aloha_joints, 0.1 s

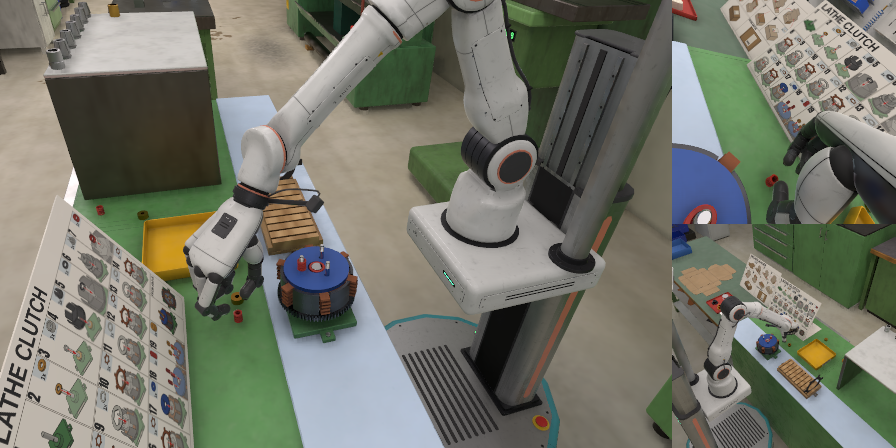R joints 2 18 118 53 28 -96, 615 77 868, -1 -1 -100, 82 57 -1, 14, tips 24 42 155, 25 92 157, 9 62 105, -14 57 94, -31 55 84. Torso joints 489. Base. Camera 642 705 1498, -26 -77 -59, -95 30 4
[0.033, 0.319, 2.066, 0.926, 0.488, -1.675, 0.10, 0.024, 0.042, 0.155, 0.025, 0.092, 0.157, 0.009, 0.062, 0.105, -0.014, 0.057, 0.094, -0.031, 0.055, 0.084, 0.489, 0.000, 0.000, 0.000]

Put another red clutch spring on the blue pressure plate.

[0.033, 0.323, 2.066, 0.937, 0.485, -1.687, 0.10, 0.024, 0.042, 0.155, 0.025, 0.092, 0.157, 0.009, 0.062, 0.105, -0.014, 0.058, 0.093, -0.030, 0.055, 0.084, 0.488, 0.000, 0.000, 0.000]
